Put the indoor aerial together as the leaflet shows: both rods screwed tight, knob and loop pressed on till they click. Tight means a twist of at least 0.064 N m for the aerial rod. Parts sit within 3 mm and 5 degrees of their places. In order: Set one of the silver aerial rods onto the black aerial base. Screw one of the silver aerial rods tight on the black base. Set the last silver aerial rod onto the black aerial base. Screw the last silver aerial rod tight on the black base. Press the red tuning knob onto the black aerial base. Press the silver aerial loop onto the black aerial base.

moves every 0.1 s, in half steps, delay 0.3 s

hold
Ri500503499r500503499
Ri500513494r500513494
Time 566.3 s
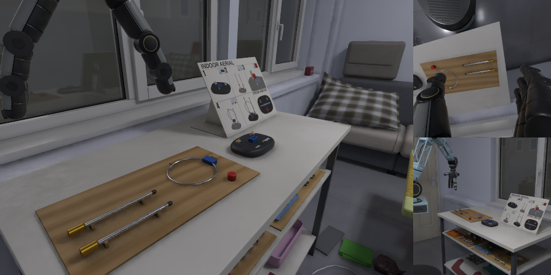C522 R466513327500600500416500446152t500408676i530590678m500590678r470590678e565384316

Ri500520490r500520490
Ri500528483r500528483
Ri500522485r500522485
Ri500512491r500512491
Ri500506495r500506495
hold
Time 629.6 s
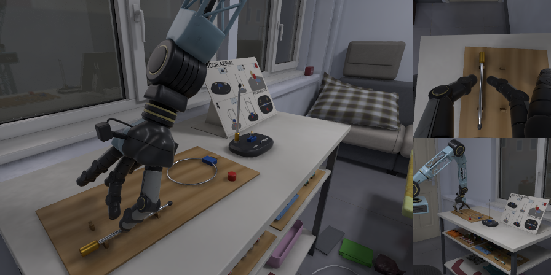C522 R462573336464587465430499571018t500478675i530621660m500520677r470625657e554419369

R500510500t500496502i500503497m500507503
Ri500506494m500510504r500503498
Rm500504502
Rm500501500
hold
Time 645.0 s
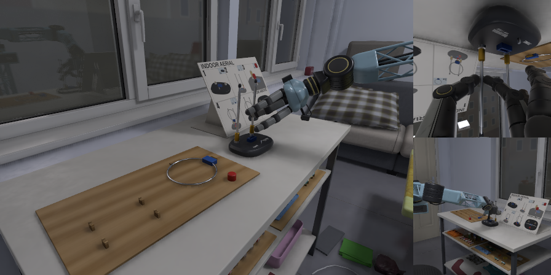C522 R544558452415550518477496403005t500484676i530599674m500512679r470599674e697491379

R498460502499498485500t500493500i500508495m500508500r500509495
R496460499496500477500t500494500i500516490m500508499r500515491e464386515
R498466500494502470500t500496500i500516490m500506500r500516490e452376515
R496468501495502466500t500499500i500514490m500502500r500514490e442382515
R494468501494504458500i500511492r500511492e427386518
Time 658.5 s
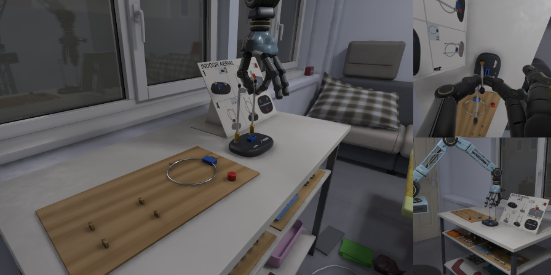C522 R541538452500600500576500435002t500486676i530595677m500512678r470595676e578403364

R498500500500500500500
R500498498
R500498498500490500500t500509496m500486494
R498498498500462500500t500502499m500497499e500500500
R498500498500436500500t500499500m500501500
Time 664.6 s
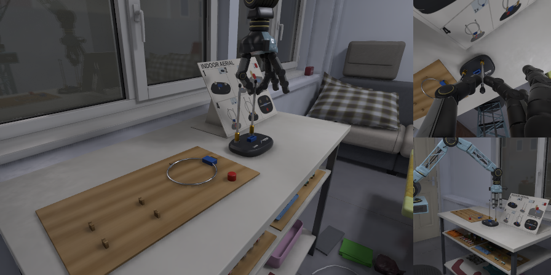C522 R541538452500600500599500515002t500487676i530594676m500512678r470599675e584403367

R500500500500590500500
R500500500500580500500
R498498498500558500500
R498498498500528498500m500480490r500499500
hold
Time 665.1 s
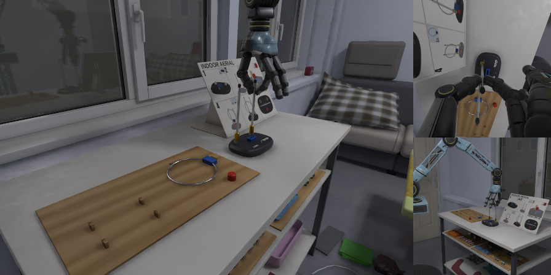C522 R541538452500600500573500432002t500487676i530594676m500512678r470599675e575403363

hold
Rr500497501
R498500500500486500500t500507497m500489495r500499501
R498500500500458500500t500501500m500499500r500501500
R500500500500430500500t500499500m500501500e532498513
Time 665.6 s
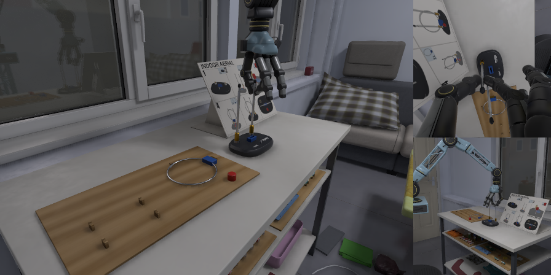C522 R541538452500600500552500415002t500487676i530594676m500512678r470598675e571403362

R498498498498412502500
R500498498498406502500t500499499m500500499
R500500500500404500500t500499499m500500499
R500500500500404500500t500497500m500502500
R500500500500406500500m500502500e539502518
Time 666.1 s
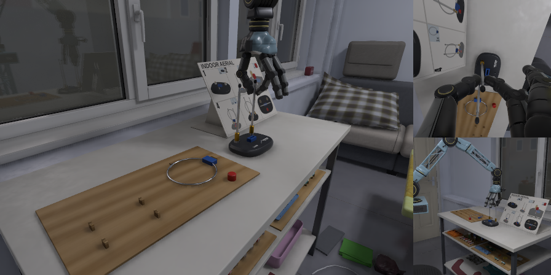C522 R541538452500600500589500455006t500485676i530594676m500514678r470598675e578403365

R500500500500406502500
R502500500500406502500
R500500500500406500500t500499500i500513494r500511494
R500500500498406500500t500499500i500520489r500518488
R500500500498406500500t500499500i500519488r500519487e539510520
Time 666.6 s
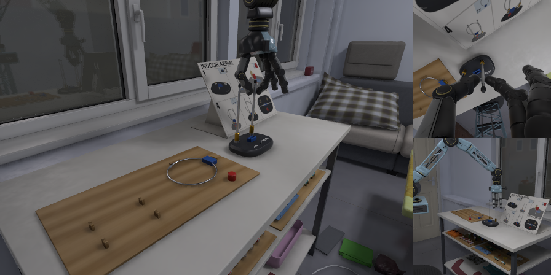C522 R541538452500600500594500535010t500483676i530594676m500516678r470598675e586403368

R502500500500406500500i500515490r500515489
R502500500500406500500i500512491r500510492
R498500500498406500500i500509493r500506495
R500500500498406500500e541514520
R502500500500406502500r500504496
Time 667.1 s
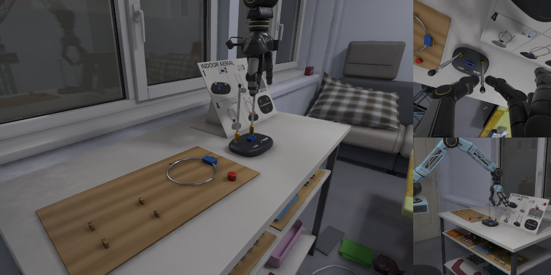C522 R541538452500600500530500595012t500482676i530615664m500517678r470618662e596405372

R502500500500406502500i500501499r500503497
R500500500500408500500r500503497
R498502500498410500500e537522520
R500502500498410500500r500504496
R502500500500410500500i500502498
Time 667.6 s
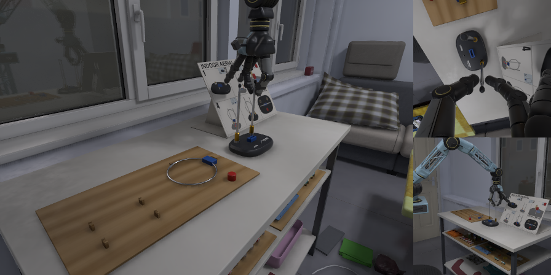C522 R541538452500600500443499582012t500482676i530624658m500517678r470622659e606408377

R498500498500414500500e535520519
R500500500500422500500
R502502502500444500500r500503497
R498500500500476500500
hold
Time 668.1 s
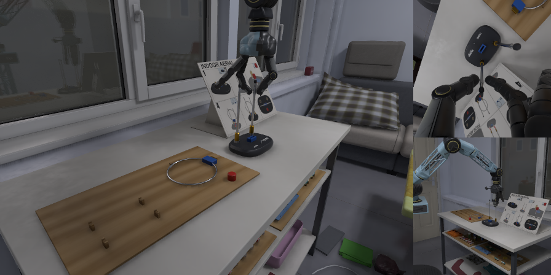C522 R541538452500600500400500503012t500482676i530623659m500517678r470622659e617415383

Rr500505496
hold
Rt500503500i500502498m500497500r500503497
Rt500505500m500495500
hold
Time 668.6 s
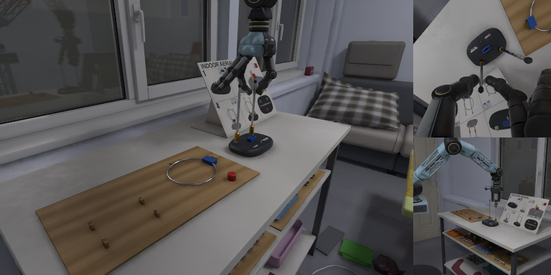C522 R541538452500600500401500486012t500482676i530623659m500517678r470622659e618416384

R500500500500498500500t500499500m500495500
Rm500495500
R500500500500500500500t500505498i500502498m500496498r500499501
R500500500500518500500t500511496i500499501m500490495r500493506
R500500500500546500500t500516494i500495504m500483491
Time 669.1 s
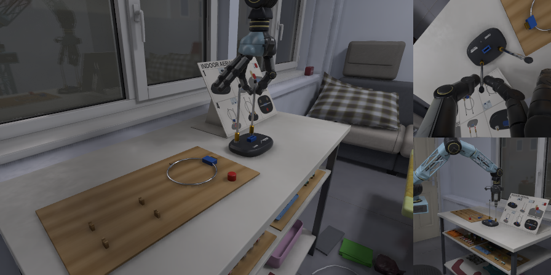C522 R541538452500600500401500485006t500483676i530622660m500512678r470625656e618416384

R500498500500568500500i500492506m500481491r500493506e476484487
R500498498500582500500i500491506r500492506
R500498498500590500500i500492506r500492506
R498498498500590500500i500492505r500492506e467480481
R498498500500590500500i500492505r500492505
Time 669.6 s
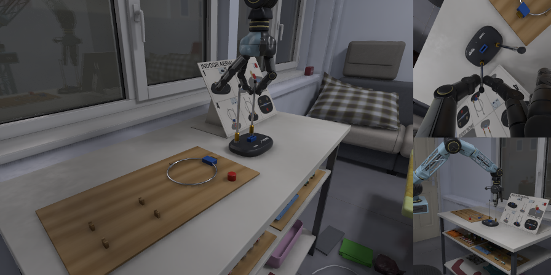C522 R541538452500600500403500524002t500486676i530615665m500511678r470618663e613413381

R500498500500592500500r500492505
R498498498500594500500i500494503r500493504
R500498498500594500500i500494503r500493504e467486481
R500498498500594498500
R498498498500594498500i500495502r500496502
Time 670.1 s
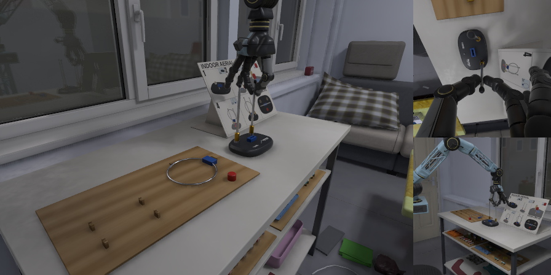C522 R541538452500600500456500590002t500486676i530604672m500511678r470605671e603408376

R498498498502594500500e467488483
R500498498502594500500i500496502r500497501
R500498498500596500500
R498498500500596500500r500497501
R498498500500594500500e468494485
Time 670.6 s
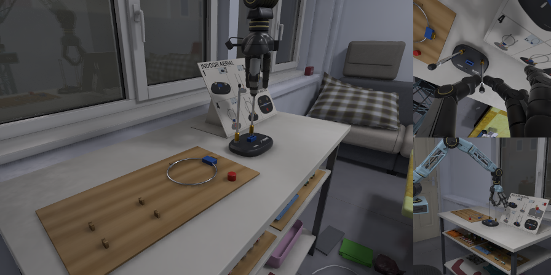C522 R541538452500600500544500590002t500486676i530596675m500511678r470599675e593405371

R498498498500594500500
R498498498500594500500
R498498498500594500500
R498498500500594498500e466498485
R498498500500594498500
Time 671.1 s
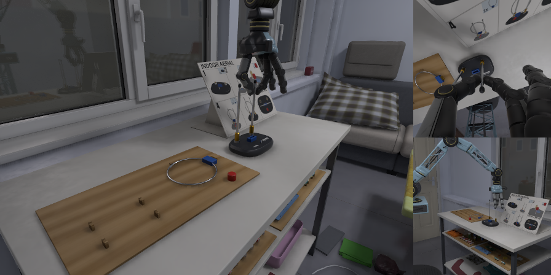C522 R541538452500600500596500529002t500486676i530595677m500511678r470595676e586403368

R498498500500594500500
R500498498500588500500
R500498500500578500500
R500498500500554500500
hold
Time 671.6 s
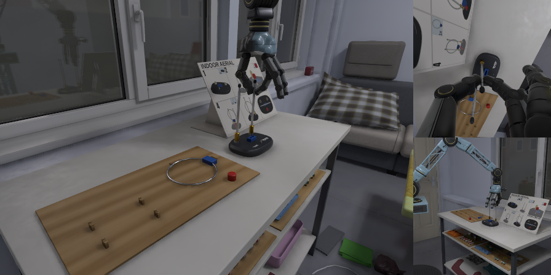C522 R541538452500600500582500443002t500486676i530595677m500511678r470595676e576403364

hold
R500498498500494498500t500512495r500499500
R498498498500470500500t500506498m500491496
R498498498500442500500t500500499m500500501r500501500e529496510
R500498498500420500500t500499500m500501500r500501500
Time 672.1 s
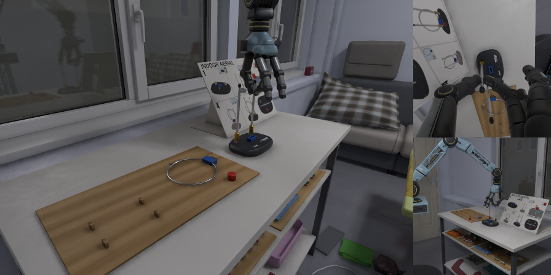C522 R541538452500600500553500415002t500486676i530595677m500511678r470595676e571403362

R500500498500408500500
R500500500500406500500t500499500m500500499
R502500500500406502500m500501500
R502500500500406502500t500497500m500502500
R500500500500404500500m500502499e542504516
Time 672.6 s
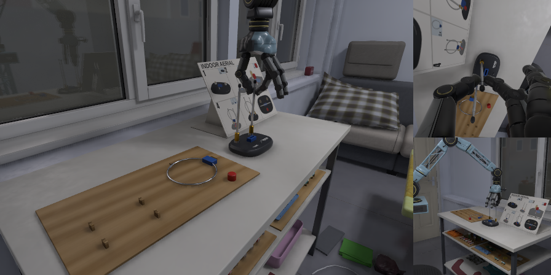C522 R541538452500600500590500457006t500484676i530595677m500513678r470596676e577403365

R500500500500404500500t500499499
R502500500498406500500i500504498r500503498
R500500500498406500500i500507497r500507497
R498500500500406500500t500499500i500517491r500516491
R500500500500406502500t500499501i500516490m500501501r500516490e541508518
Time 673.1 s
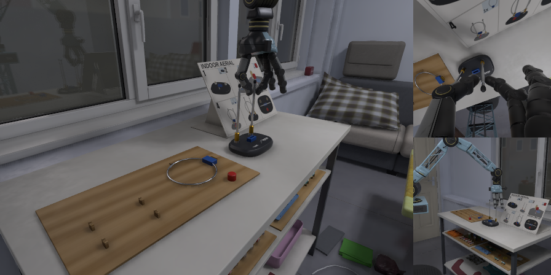C522 R541538452500600500589500545010t500482676i530595677m500516678r470596676e587404369

R500500500498406502500i500513491r500514490
R502500500498406500500i500508494
R500500500500406500500i500508494r500508495e539512518
R500500498500406500500i500508494r500506496
R502502500500406500500i500506495r500506496
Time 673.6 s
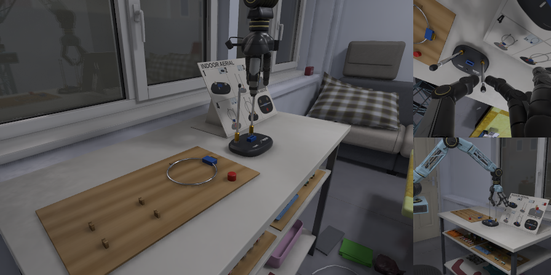C522 R541538452500600500511500599012t500481676i530614666m500517678r470615664e599406374

R498500500498408500500i500504496
R500498500498408500500r500502498e539520520
R502500500500410500500i500503497r500502498
R502502500500410500500i500503497
R498500498498412500500i500503497e536524522
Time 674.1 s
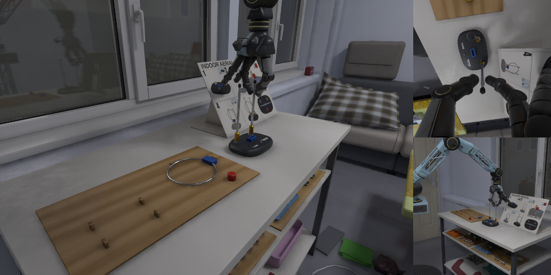C522 R541538452500600500429500570012t500481676i530620661m500517678r470623659e609410379

R498500500498420500500
R502500502500434500500i500503497
R500500500500462500500i500503497r500503497
hold
Ri500505496
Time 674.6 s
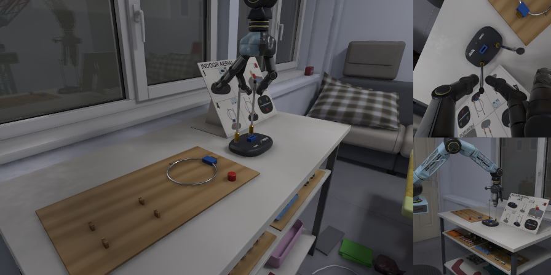C522 R541538452500600500400500496012t500481676i530617663m500517678r470622659e618416383

Ri500506495
Rt500503500i500509492m500497500r500503497
Rt500505500m500494500
R498500498t500505500
Rt500505500m500494500r500503497
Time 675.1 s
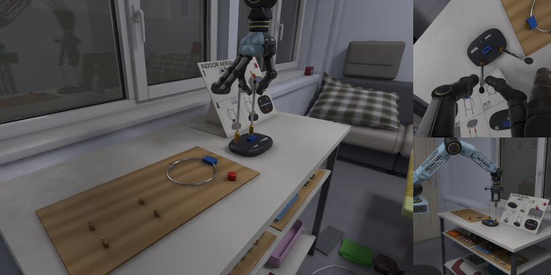C522 R541538452500600500401500486012t500481676i530618663m500517678r470622659e618416384

Rt500502499i500504496m500497499
Rt500507497i500502498m500490495r500501499
R500500500500506500500t500511494i500498502m500483491r500498502
R500500500500532500500t500514494i500495504m500480490r500494505
R500498500500560500500t500513494i500493505r500492506
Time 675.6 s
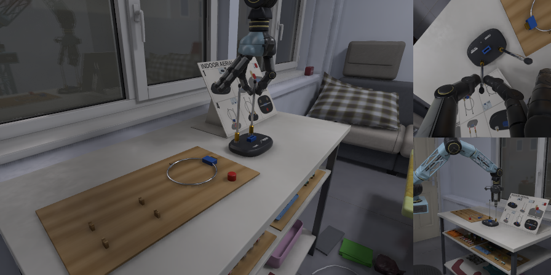C522 R541538452500600500401500486004t500485676i530620661m500512678r470621661e618416384

R500498500500578500500t500513494i500493505r500492506e475482485
R500498500502588500500i500492505r500494504
R500498500502592500500i500492505r500494504
R500498500500592500500i500492505m500480491r500495503e469482484
R502498500500590500500i500492504r500495503
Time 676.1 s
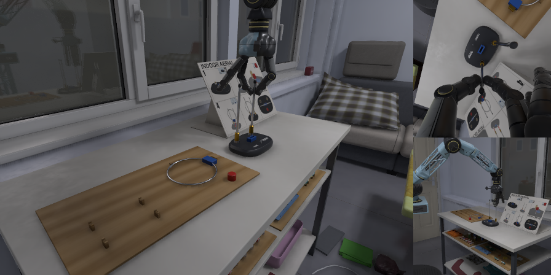C522 R541538452500600500409500542001t500486675i530611668m500511678r470611668e612412380

R502498500500592500500
R500498498500594500500i500495502r500495502
R502498498500594500500i500494502r500496502e467486481
R500498498500594500500t500512495i500495502r500496502
R498498498500594500500r500495503
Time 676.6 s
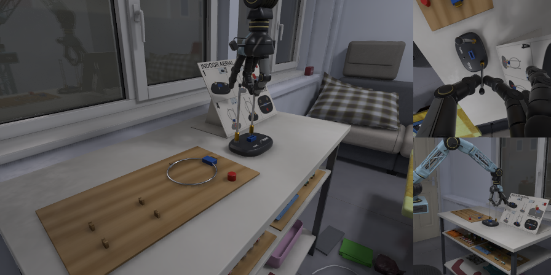C522 R541538452500600500475500597001t500487675i530600674m500511678r470604672e602407376

R496498497500594498500
R499498496500596498500e467490483
R499500496500596500500
R498500498500594500500
R496500497500594500500
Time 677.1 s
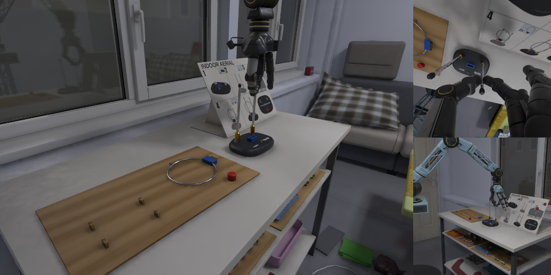C522 R541538452500600500554500584001t500487675i530595676m500511678r470598676e594405372

R497500495500594500500
R499502496500594500500
R498502498500594500500e468498485
R497502495500594500500
R497502495500594500500
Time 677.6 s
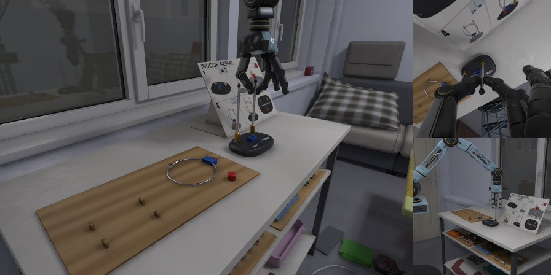C522 R541538453500600500600500500001t500487675i530595676m500511678r470597676e582403366

R495502497500590500500
R495502497500582500500e471502490
R496502497500566500500
R498504498500534498500
hold
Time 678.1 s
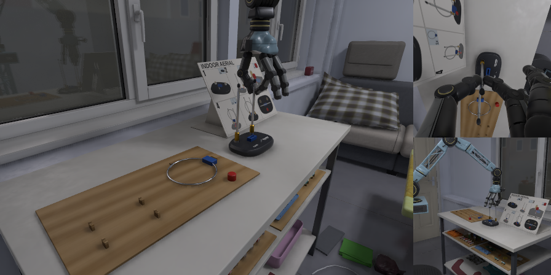C522 R541538452499600500565501424001t500487675i530595676m500511678r470597676e574403363

R496502497
hold
R500500500500500500500
hold
hold
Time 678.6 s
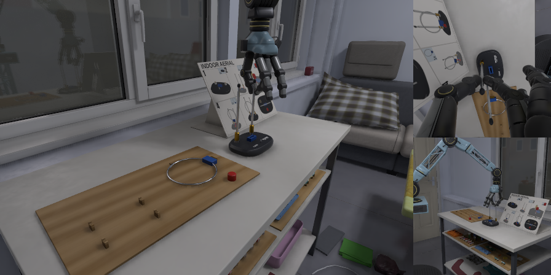C522 R541538453500600501552500415001t500487675i530595676m500511678r470597676e572403362

hold
hold
R497500495498468500500t500507497m500488495
R495500495498436500500t500501500m500499500
R495502495498416502500t500499500m500501500
R497502495500406502500
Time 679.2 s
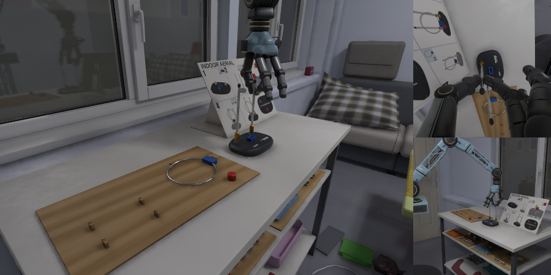C522 R541538453501600500559500419001t500486675i530595676m500511678r470597676e572403362

R499502496500402500500t500500499m500500499e540500516
R500500498500404500500t500499500m500500499
R500502500498406500500t500497500m500502499
R500500500498406500500
R500500502500404502500m500501500
